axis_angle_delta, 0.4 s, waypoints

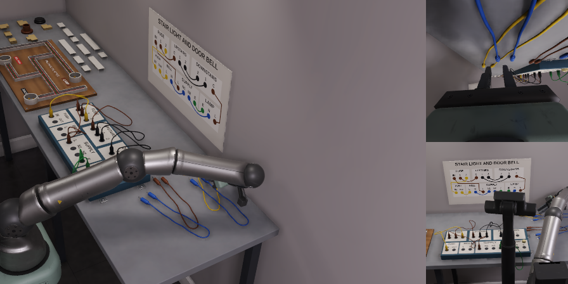R 662 -113 45, -7 81 -58, -100 -8 0, 26. Base. Camera -151 -1177 1168, 49 64 -59, 83 -55 9

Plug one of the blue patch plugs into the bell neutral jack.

position: -0.1 2.0 -2.7; rotation: 0.98 0.15 -0.12 3.1
base: 0.0 0.0 0.0
